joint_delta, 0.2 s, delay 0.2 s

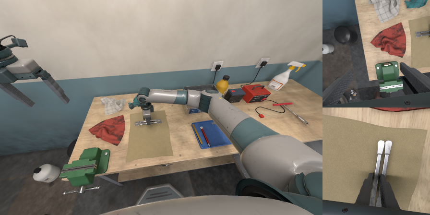R joints 67 12 -86 87 68 -88 -15, 586 21 923, 0 0 -100, 100 0 0, 19. L joints 122 66 -106 111 -74 97 -136, 513 415 1260, 0 0 -100, 0 -100 0, 128. Torso joints 856. Base. Head -8 48. Camera 134 -8 1579, 66 -9 -75, -14 -99 0

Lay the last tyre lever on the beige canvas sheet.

R519506513525518476512500 B500500500
